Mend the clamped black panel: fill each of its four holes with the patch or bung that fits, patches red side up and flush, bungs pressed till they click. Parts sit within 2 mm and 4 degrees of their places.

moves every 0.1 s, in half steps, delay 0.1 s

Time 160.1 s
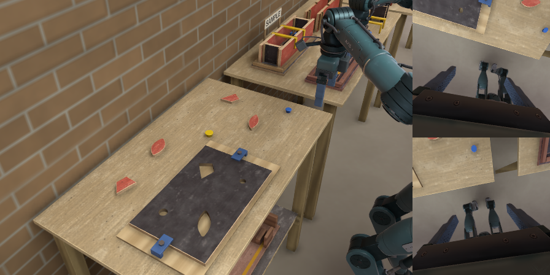C538 R616665558501600500550500587110e674620605 L578653491501600500550499587110e597609419

hold
B502501496
B507504486
B514508472
B521512459
B527516447
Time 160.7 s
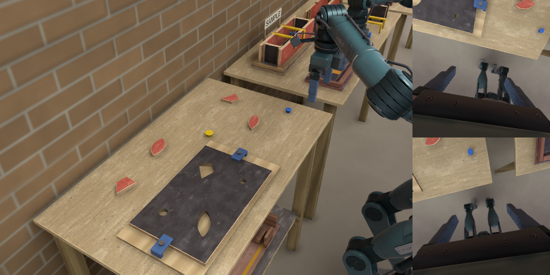C538 R615665564501600500556500583110e677620606 L572653500501600500557499582110e585609427

B532518437
B535519431
B536519429
B536519429
B535519430
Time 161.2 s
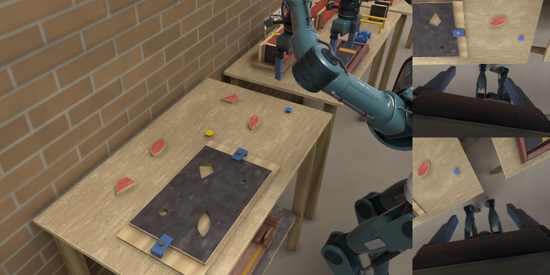C538 R615665586501600499578500563110e686620609 L556653537501600500578499563110e551609459

B532518436
B529516443
B523513454
B517510465
B510506479
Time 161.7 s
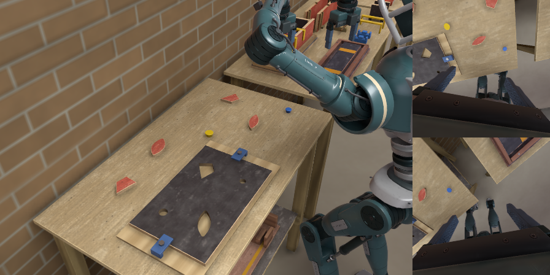C538 R619665600501600499588500548110e693620609 L551653562501600499588500548110e531609490

B504502492
hold
hold
hold
hold
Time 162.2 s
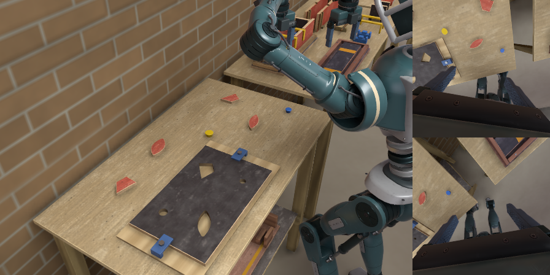C538 R620665600501600499588500547110e694620609 L552653563501600500588499547110e530609492

L492514512500510500460
L483530523500522502460
L475550539500536502461
L466564551500548500500
L462572557500554500500e490530544
